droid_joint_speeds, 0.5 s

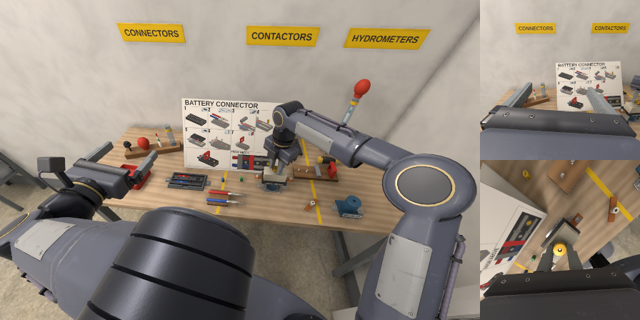R joints -22 51 27 66 -35 83 -98, 497 61 120, 0 1 -100, -51 -86 -1, 26. L joints 87 -42 -10 136 83 82 60, 248 403 306, 98 20 -9, 19 -98 -10, 110. Torso joints 394. Base. Head 21 46. Camera 47 30 609, 65 25 -72, 36 -93 0

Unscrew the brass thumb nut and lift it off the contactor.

[0.15, 0.08, 0.34, -0.02, -0.24, 0.12, -1.85, 0.80, 0.00, 0.00, 0.00, 0.00, 0.00, 0.00, 0.00, 0.00, 0.000, 0.000, 0.000, 0.000, 0.00, 0.00]
